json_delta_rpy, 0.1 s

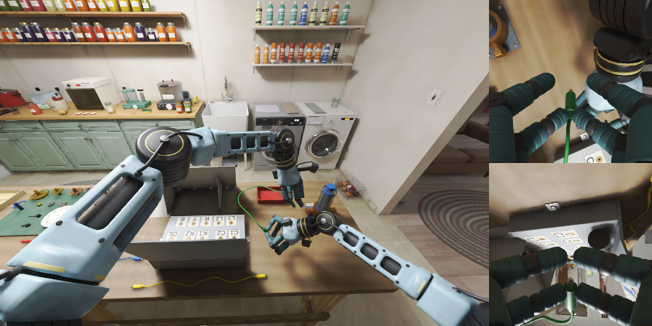R 477 49 105, -6 78 -62, -100 -7 1, 4, tips 19 -10 109, 19 10 109, -19 11 109, -19 -11 109. L 555 -25 245, -9 -39 -92, -100 5 8, 28, tips 19 22 131, 19 -22 131, -19 -9 128, -19 9 128. Base. Camera 139 26 672, 77 25 -59, 30 -95 0

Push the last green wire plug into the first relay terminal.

{}
